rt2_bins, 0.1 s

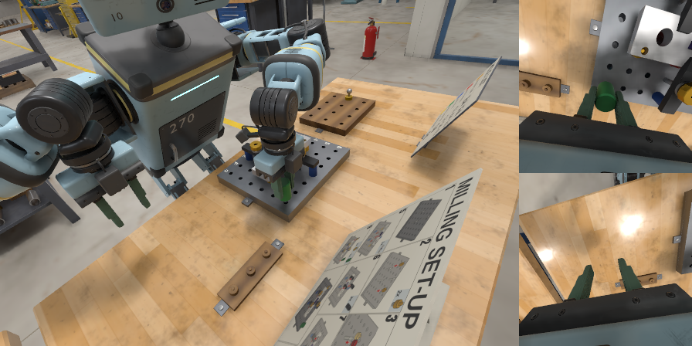R 379 -337 173, 0 0 -100, 0 100 0, 45. L 518 -60 78, -1 1 -100, -1 100 1, 32. Base. Camera 812 -376 508, -58 49 -65, 73 66 -15

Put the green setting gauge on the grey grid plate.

0 128 128 128 128 128 128 150 128 128 124 128 128 128 208 128 128 128
